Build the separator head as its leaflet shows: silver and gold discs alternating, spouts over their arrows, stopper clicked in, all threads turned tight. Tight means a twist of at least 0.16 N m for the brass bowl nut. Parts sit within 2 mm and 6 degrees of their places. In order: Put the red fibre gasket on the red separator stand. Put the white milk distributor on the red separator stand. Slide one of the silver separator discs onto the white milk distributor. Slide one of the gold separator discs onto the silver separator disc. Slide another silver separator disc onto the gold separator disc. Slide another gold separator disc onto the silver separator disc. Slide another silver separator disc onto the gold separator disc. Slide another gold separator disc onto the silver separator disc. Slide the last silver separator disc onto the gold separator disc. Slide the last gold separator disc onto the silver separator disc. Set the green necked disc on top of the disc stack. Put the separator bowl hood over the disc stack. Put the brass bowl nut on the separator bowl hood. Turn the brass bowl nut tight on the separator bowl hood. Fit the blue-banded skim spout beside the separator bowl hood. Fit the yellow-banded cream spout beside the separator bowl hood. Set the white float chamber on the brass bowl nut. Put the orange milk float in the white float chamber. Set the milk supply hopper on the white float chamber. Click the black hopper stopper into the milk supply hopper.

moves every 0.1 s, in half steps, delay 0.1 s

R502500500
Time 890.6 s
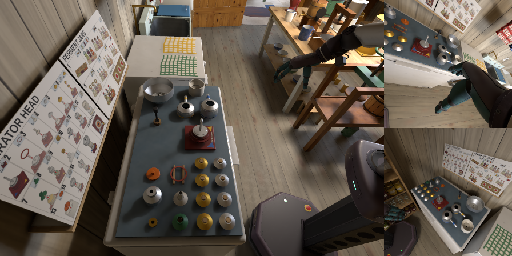C550 R610621416500600500406500533096t515488623i521606624m504606625r487607622l472604602e668526340

hold
Re499494504
Re496486509
Re493478514
R502502500e491470516
Re490466521
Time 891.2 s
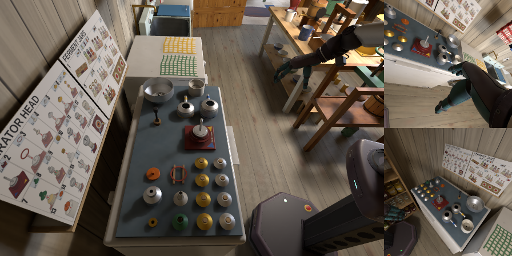C550 R610621416500600500406500533096t515488623i521606624m504606625r487607622l472604602e667524341

Re489460525
Re488456529
Re487454532
Re487454534
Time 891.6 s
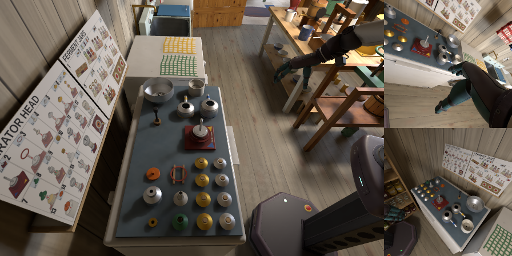C550 R610621416500600500406500533096t515488623i521606624m504606625r487607622l472604602e666518345

Re487456534
Re487458534
R502498500e489462533
Re490466531
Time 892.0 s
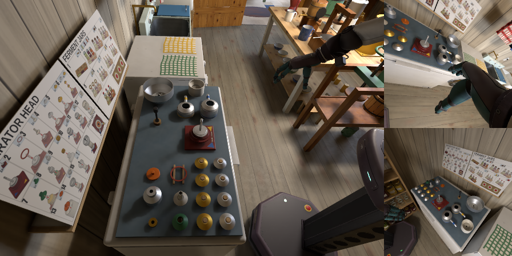C550 R610621416500600500406500533096t515488623i521606624m504606625r487607622l472604602e664511350

Re493472526
R502498498e496478519
Re497484513
hold
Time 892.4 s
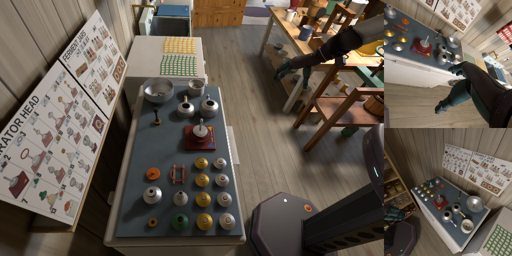C550 R610621416500600500406500533096t515488623i521606624m504606625r487607622l472604602e662506355

hold
hold
hold
B502498501
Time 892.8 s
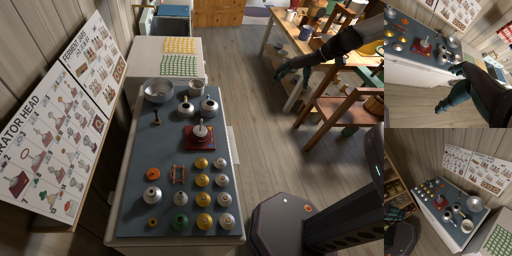C550 R610621416500600500406500533096t515488623i521606624m504606625r487607622l472604602e662505356

B507493506
B514485512
B521477518
B528470523
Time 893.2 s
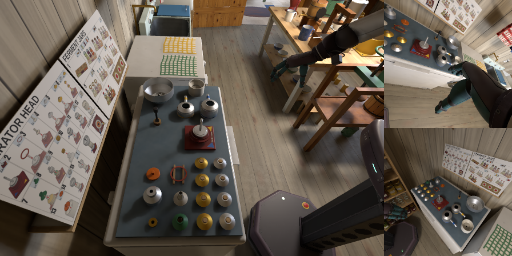C550 R605621419500600501405500531096t515488623i521606624m504606625r487607622l472604602e660505359

B534464528
B539460532
B542456534
B545454536
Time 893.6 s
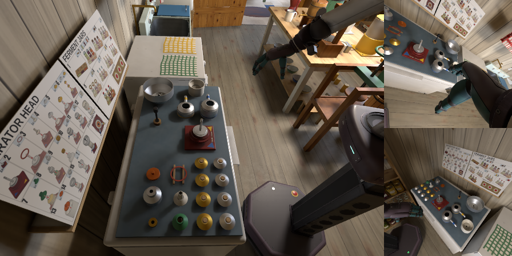C550 R588621432500600500403500522096t515488623i521606624m504606625r487607622l472604602e648505376

B546453538
B546453538
B544455536
B541458534
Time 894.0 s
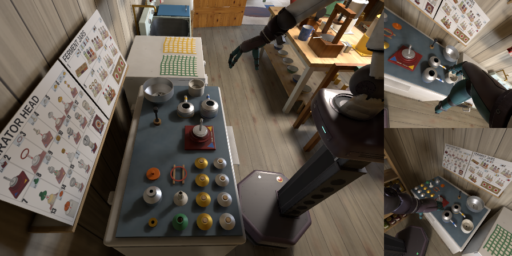C550 R563621446500600500401500511096t515488623i521606624m504606625r487607622l472604602e630505397

B537461531
B532466527
B527472522
B520479516
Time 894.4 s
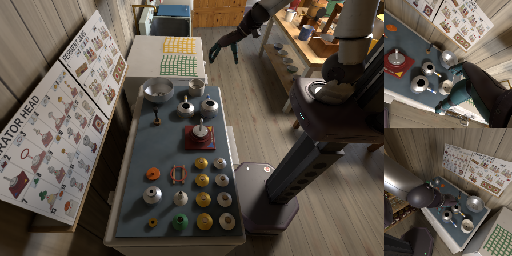C550 R542621455500600500400500502096t515488623i521606624m504606625r487607622l472604602e613505413

B512487510
B505495505
hold
hold
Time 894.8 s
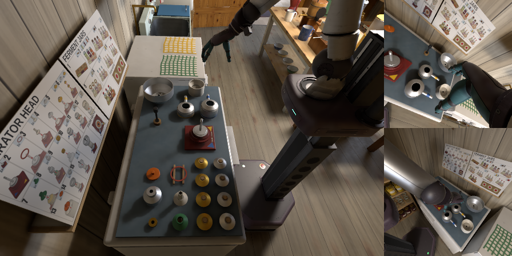C550 R536621457500600500400500499096t515488623i521606624m504606625r487607622l472604602e606505418

hold
hold
hold
hold
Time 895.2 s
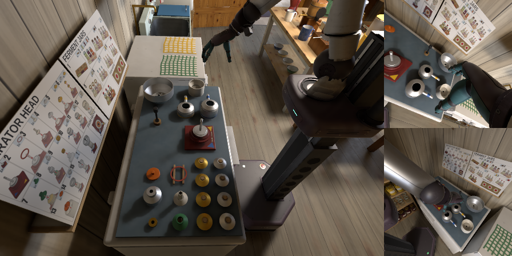C550 R536621457500600500400500499096t515488623i521606624m504606625r487607622l472604602e606505418

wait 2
Ri501500500r500494501l500499500
Ri502500500m501500500r500467498l502482507
Rm502500500r502439474l505451500
Ri502500500m502500500r502445453l507438474
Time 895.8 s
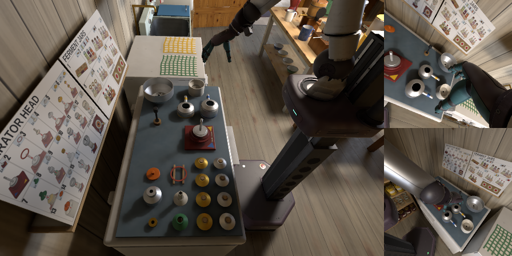C550 R536621457500600500400500499096t515488623i522605624m504606625r487584622l473593607e606505418

Rr504470452l505457454
Rr502495472l503486462
Rr500499489l501500481
Rr500500495l501501493
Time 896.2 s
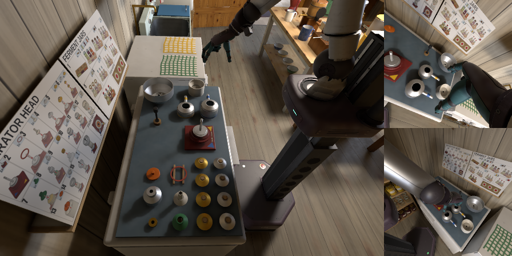C550 R536621457500600500400500499096t515488623i524605624m506606625r490540570l478539565e606505418

R502500500
R502502498500500498500l500500498
R502504498
R501508496499502494500
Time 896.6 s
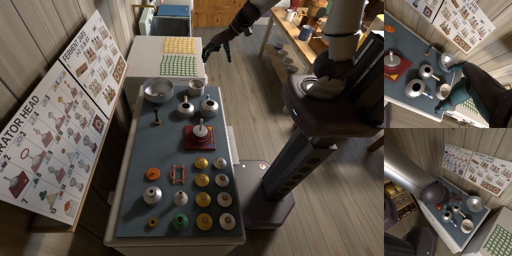C550 R536621457501600500400501499096t515488623i524605624m506606625r490540566l479539560e606505418

R500512492500504492500
R498518490499504488500
R497522488501506485500
R495524489502506483500
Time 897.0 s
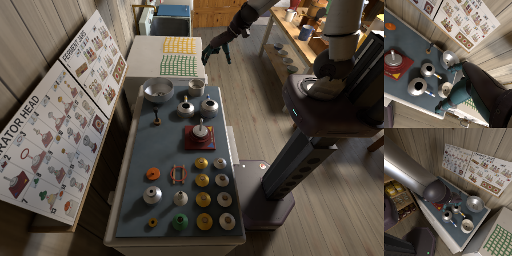C550 R536624455506600500400506501096t515488623i524605624m506606625r490540566l479539560e604505418

R493526487504508483500
R491528486506508482500e467508489
R487528487510510481500e462510488
R480528486513510483500e460512484
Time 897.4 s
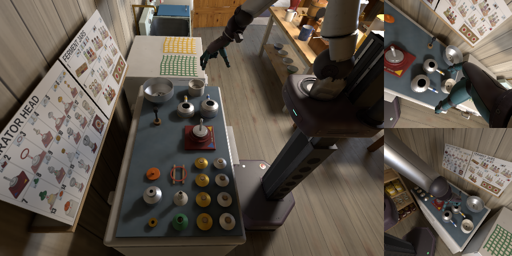C550 R535628453516599501401516506096t515488623i524605624m506606625r490540566l479539560e599506417

R472526486515510486500e456512477
R464524485518510490500e453514472
R457522481519510494500e451516466
R446516477522508499500e450516458
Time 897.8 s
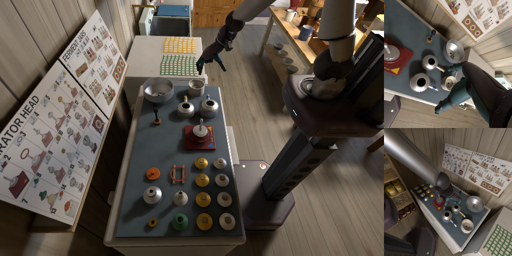C550 R531633451524597509404523513096t515488623i524605624m506606625r490540566l479539560e592508414

R436512471522506505500e450518452
R428508461521502510500e453518445
R419506450520500514500e454520439
R412502437516496519500e459522433
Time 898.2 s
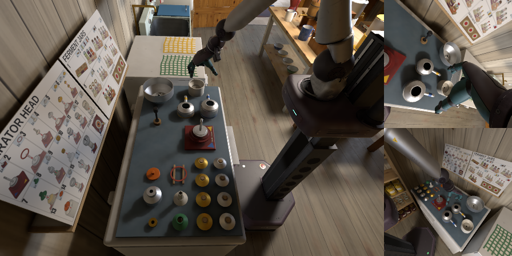C550 R519635447523595519404519519096t515488623i524605624m506606625r490540566l479539560e584511406

R409500422513492524500e461522427
R407496406508488527500
R410496389502484528500
R415496375497480525500e477524415
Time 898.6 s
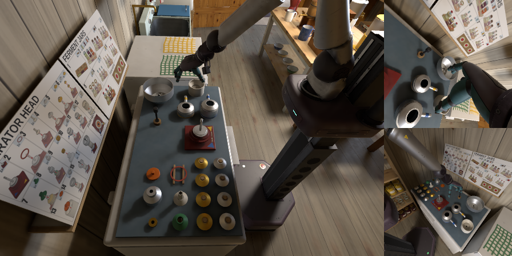C550 R503635434509596527401505515096t515488623i524605624m506606625r490540566l479539560e577515395

R425498363493478524500e485526413
R434498349488474521500e490526410
R448502337485472516500e496528409
R462502336482472510500e503526413
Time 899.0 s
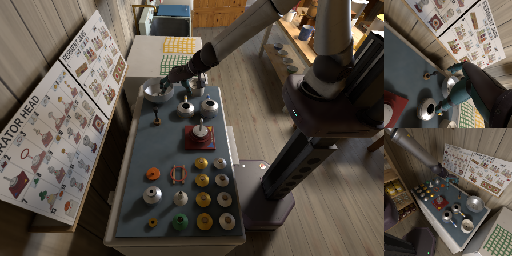C550 R490635411493597524400493502096t515488623i524605624m506606625r490540566l479539560e574519381

R479506339481474506500e508526416
R493508346482474502500e513524421
R504510354483476498500e518524424
R515512364484478493500e520522432
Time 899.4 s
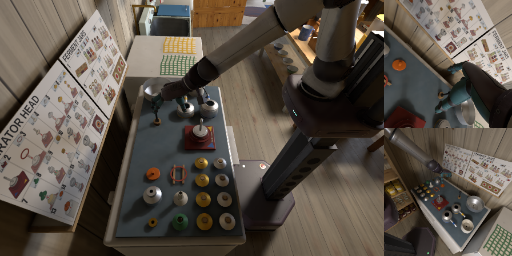C550 R485636384487598513401489487096t515488623i524605624m506606625r490540566l479539560e575523367

R523512374486480491500e523520438
R529512389488482490500e522518444
R530512403490484490500e524518450
R531510417492486490500e521516456
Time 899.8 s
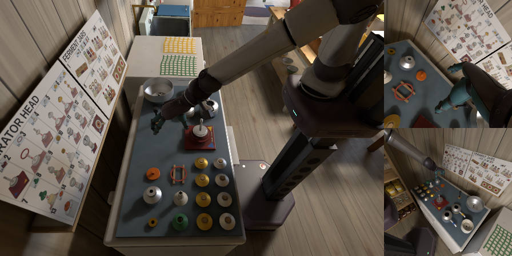C550 R489638363491600504403492477096t515488623i524605624m506606625r490540566l479539560e579526356

R530510430493488489500e518514463
R527508445496492491500e518510469
R522506458496494493500e513508477
R516504472e511506483
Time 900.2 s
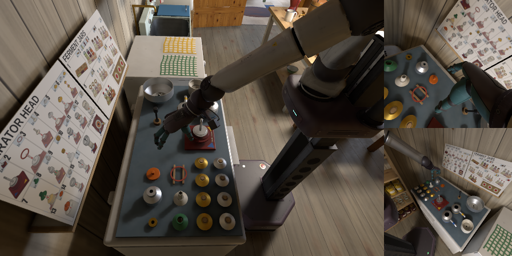C550 R493640351497600500404497471096t515488623i524605624m506606625r490540566l479539560e582528350

R511500485e506504490
R507500494
hold
hold
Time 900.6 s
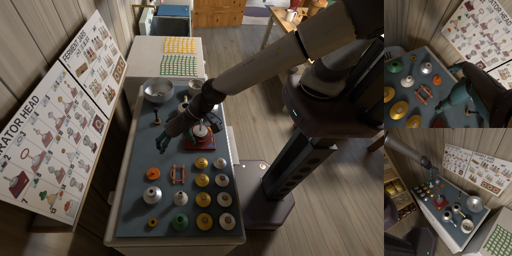C550 R495641348498600499405498470096t515488623i524605624m506606625r490540566l479539560e584529348

hold
hold
R503498503
R505496505
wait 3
R502512502t500503501i500496501m500496500
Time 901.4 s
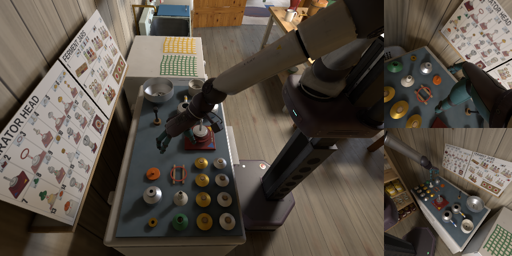C550 R495640348498600499405498470096t515488623i524605624m506606625r490540566l479539560e584529348

R502530502t500505501i500492501m500495500
R503556503m500495500
R503576503t500506501m500495500
R503598503500498500500t500505501i500499500m500498500e465582452
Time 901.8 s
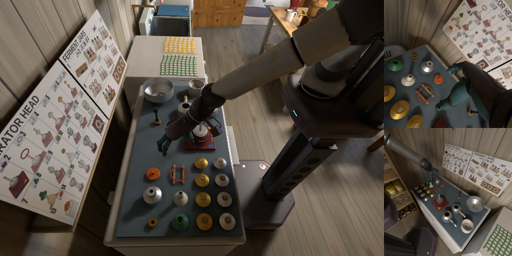C550 R495646348498600499405498470091t515493624i524597625m506601625r490540566l479539560e582531346

R502614502t500515502i499494501m500493500r500501498l500500498e463602445
R502622502t500505501i500497500m500497500r500500499l501500500e467616442
R503624503500500500500t500510501i500495501m500494500r500500498l500500498e470620447
R503614505t500493498i500504499m500502500r500500501l500500501
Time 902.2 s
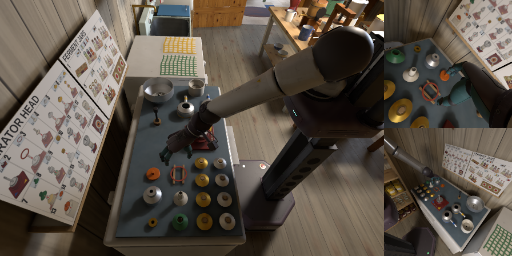C550 R495665348499600500405499469076t515503626i524593626m506596625r490540565l479539559e576546338

R503600505
R503578503
R503556503
R502532502t500499500
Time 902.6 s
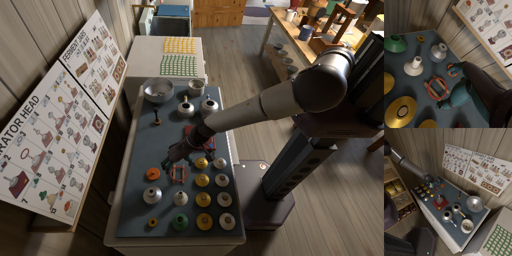C550 R495681348499600500405499469085t515497624i523597625m506597625r490540566l478539559e572563333

hold
hold
hold
hold
hold
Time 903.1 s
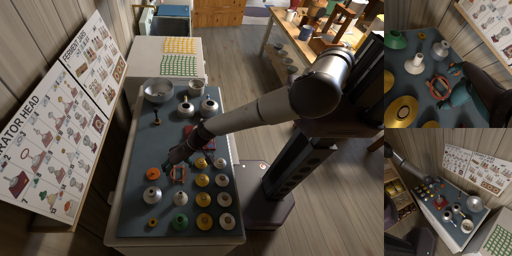C550 R495684348499600499405499469086t515496624i523597625m506597625r490540566l478539559e571567332

hold
R502508502
R502518500
R502530498e502534489
R502534500
R502530500
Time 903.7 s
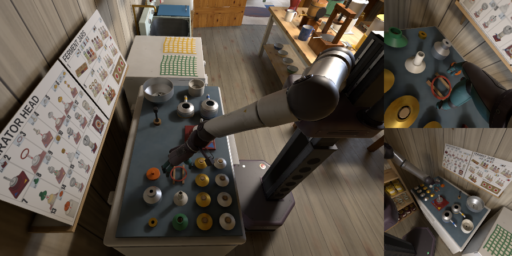C550 R495687348499600500405499469086t515496624i523597625m506597625r490540566l478539559e571569332

R502524502
hold
hold
hold
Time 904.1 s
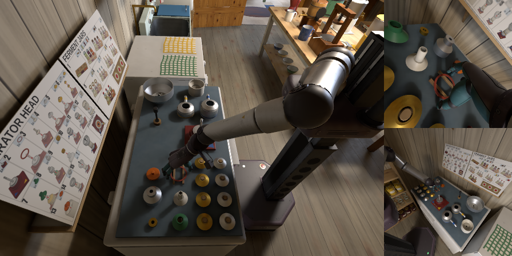C550 R495692348499600500405499469086t515496624i523597625m506597625r490540566l478539559e571574331

hold
Rt500506500i500494500m500495500
hold
Rt500506500i500494500m500495500
Rt500506500i500494500m500495500
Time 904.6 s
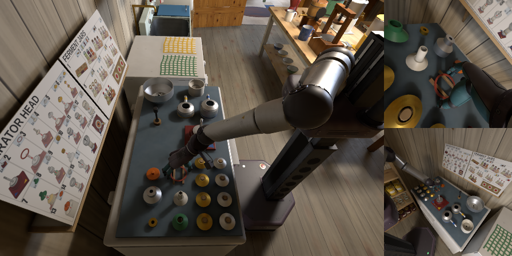C550 R495692348499600500405499469077t515501624i523593625m506594625r490540566l478539559e571574331

Rt500506500i500494500m500495500
Rt500505500i500494500m500495500
Rt500500501i500499500m500495500
Rt500501500i500498500m501500500
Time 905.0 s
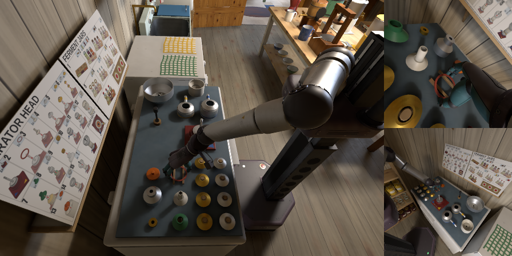C550 R495692348499600500405499469067t515505624i524588625m506588625r490540566l478539559e571574331

Rt500507500i500497500m500499499r500500499
Rt501513500i500495501m500498500r500500497l501500497
Rt501514500i500493501m500495500
R502490502r500500497
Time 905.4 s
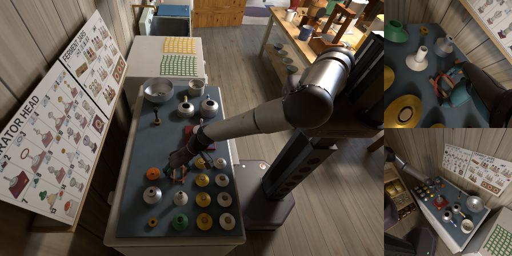C550 R495692348499600500405499469066t515506624i524587625m506588625r490540565l479539559e571574331

R502478502i499492500m500494500r500500497l501500498
R502458502m500494499l501500498
R503440505r500500497l500500498
R507414513500498500500r500500497l500500498e513422513
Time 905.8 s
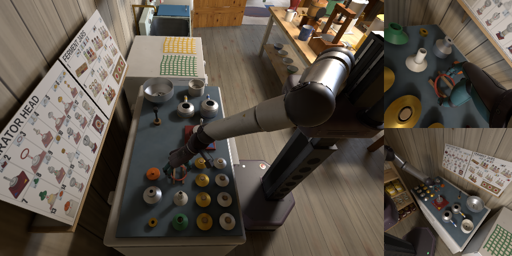C550 R495689348499600500405499469065t515507625i524587626m506588626r490540561l479539555e571571331

R511394524502496500500e519404520
R521382540500494500500r500501497l500501498e521394530
R529382559500492500500e521394538
R541394581500490500500e516406544
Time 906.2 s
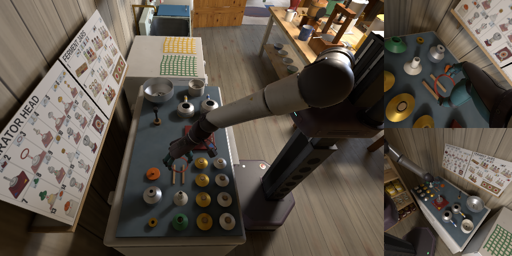C550 R497673351498600500406499467065t515506625i524587626m506587625r490540558l479540553e574557334

R548412598500488500500r499501499l500501499e508422545
R556434613500488500500e496442546
R557452620500488500500e482460549
R561470626500488498500r500502499l500501499e468478550
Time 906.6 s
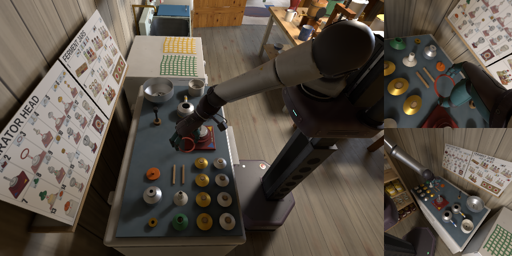C550 R504658365498600500408498461065t515506625i524587626m506587625r490541557l478541552e575543341

R561484628500488498500e456492553
R560494622500488498500e449504554
R556506613500490500500e444516553
R544528587500492500500e442532544
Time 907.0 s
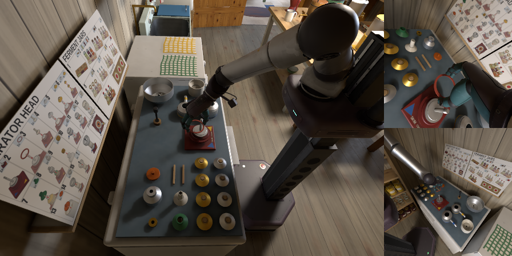C550 R513654386498600500411499455065t515506625i524587626m506587625r490543556l478542551e569541349

R530552561500494500500e440552534
R518574533e443568521
R508588517500496500500e446580514
R504580507e457572510
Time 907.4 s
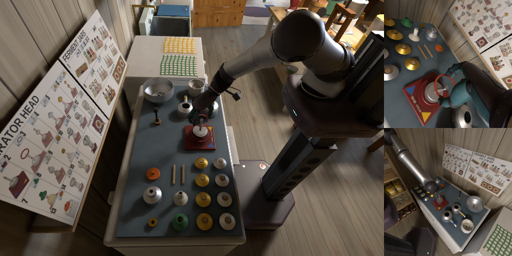C550 R519661397498600500413499452065t515506625i524587626m506587625r490543556l478542551e560548355

R503562503e471556506
R503536503e484534503
hold
R502504502
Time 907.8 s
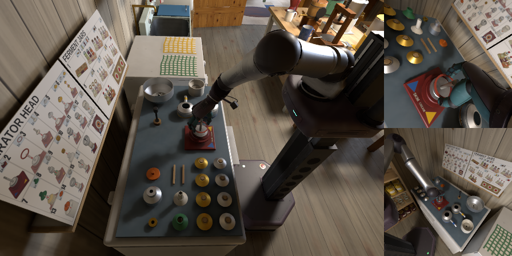C550 R519673398499600500413499450065t515506625i524587626m506587625r490543556l478542551e554558357

hold
hold
R502500502
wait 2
R502502502496500499500
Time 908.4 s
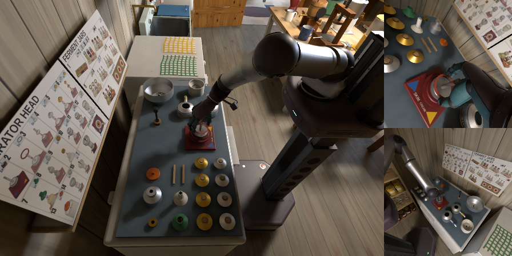C550 R519673398498600500413499451065t515506625i524587626m506587625r490543556l478542551e554558357

R501508504493500495500
R501518504493500495500
R501524504
R502524502498500498500
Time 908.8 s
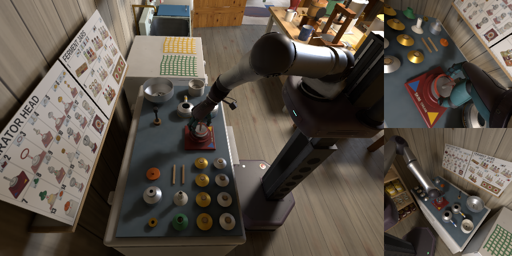C550 R519675398500600497413499451065t515506625i524587626m506587625r490543556l478542551e553559358

R502520502498500498500
hold
hold
hold
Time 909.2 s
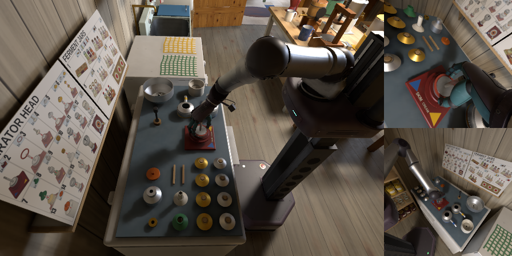C550 R519678398501600496413499451065t515507625i524587626m506587625r490543556l478542551e551562360

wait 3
Rt501509500i499495500m500497500
R502498502t500503500i500498500m500499500
R502496502t500499500i500501500m500501500
R502494502t500497500i500503500m500503500
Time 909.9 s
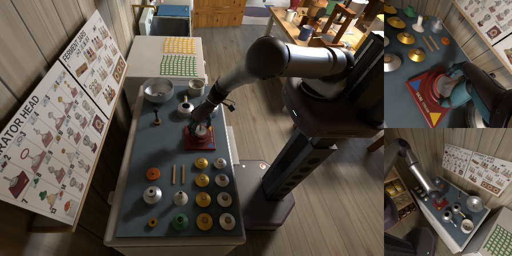C550 R519678398501600496413499451066t515506625i524587626m506588625r490543556l478542551e551562360

R502480502t500495500i500505500m500505500
R500464502t500494500i500506500m500506500r500498504l501498504
R500436502t500496500i500504500m500504500l500499503e525450490
R502412502r500498507l501498506e536432488
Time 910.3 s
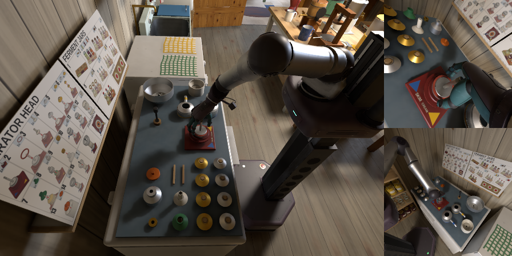C550 R519675398501600496413499451078t515500625i524593626m506593625r490542558l478541553e552560360

R502400498r500500504l500499503e546420486
R500400492r500500504l500500503e552418486
R494420471r500500502l500500502
R486442446500500500500r500500502
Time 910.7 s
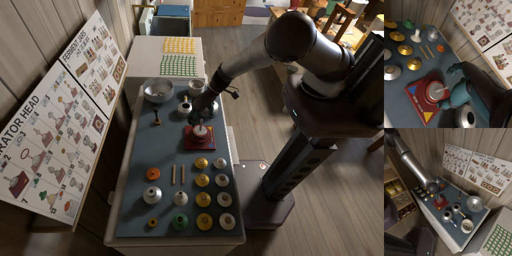C550 R519659397501600496413499451080t515499625i524594626m506594625r490541563l478540557e558548358

R477468413r500500502
R471484390502500502500l501500501e563478441
R468496374r500499501e562490437
R467500368e560496440
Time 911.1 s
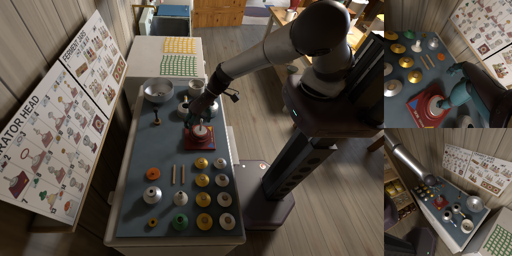C550 R515654383501600497413499451080t515499625i524594626m506594625r490541566l479540559e568540351

R464504367500500502500l500499501e554500447
R464506367e548506450
R466510366500500502500
R466514366
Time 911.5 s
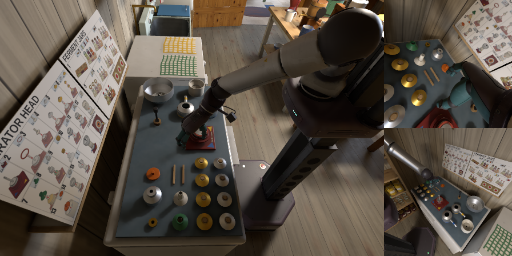C550 R508655360501600497413499451080t515499625i524594626m506594625r490540566l479539560e577540342

R467522368501500504500
R467528370e518534461
R468542374503500503500e510548461
R470554382e502558463
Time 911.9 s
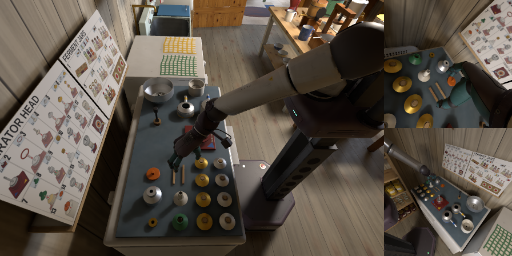C550 R502659338500600498413499451080t515499625i524594626m506594625r490540566l479539560e582543336

R477568405e492570465
R482574430e489574468
R491568459
R496554480
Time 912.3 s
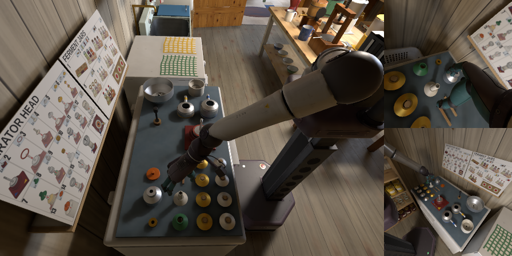C550 R498670323499600499413499451080t515499625i524594626m506594625r490540566l479539560e581553330

R501532494
hold
hold
R502500502
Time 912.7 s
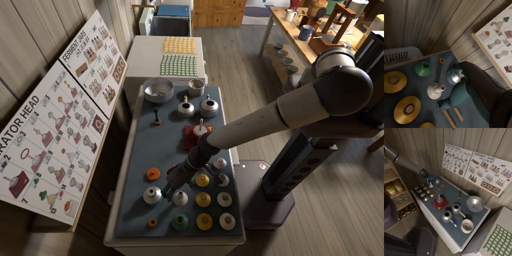C550 R497676321499600499413499451080t515499625i524594626m506594625r490540566l479539560e580560328

hold
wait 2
R500508502t500511500i500489500m500488500
R500520502
R500532502t500511500i500490500m500488500
